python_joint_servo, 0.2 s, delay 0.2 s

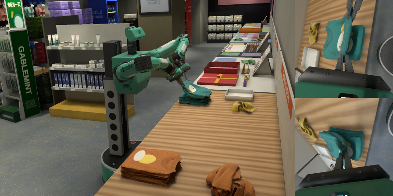R joints 116 43 -106 136 -110 59 7, 479 -74 152, 49 35 -80, -86 1 -52, 6. L joints 119 42 -110 135 -108 55 6, 480 68 151, 47 -36 -80, -86 1 -51, 6. Torso joints 502. Base. Camera 1011 -2151 727, -35 89 -30, 93 35 -5
right.servo_j([2.026, 0.754, -1.857, 2.376, -1.914, 1.022, 0.116])
right.gripper.move(0.006)
left.servo_j([2.079, 0.729, -1.916, 2.360, -1.886, 0.962, 0.102])
left.gripper.move(0.006)
torso.move(0.502)
base.move(0.000, 0.000, 0.000)

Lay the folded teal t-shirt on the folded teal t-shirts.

right.servo_j([1.953, 0.743, -1.889, 2.436, -2.098, 1.047, 0.222])
right.gripper.move(0.005)
left.servo_j([2.009, 0.719, -1.943, 2.422, -2.065, 0.993, 0.213])
left.gripper.move(0.005)
